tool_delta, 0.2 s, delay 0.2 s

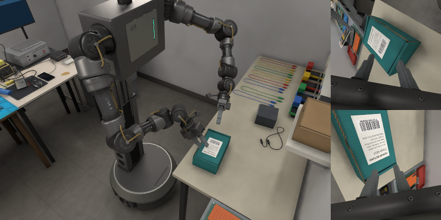R 165 855 672, 56 77 -31, 67 -64 -38, 33. L 271 857 831, -23 66 -71, 21 75 63, 50. Base. Camera 997, -2 68 74, 100 2 0

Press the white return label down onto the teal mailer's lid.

R426495463500500500516 L516514460500487489500
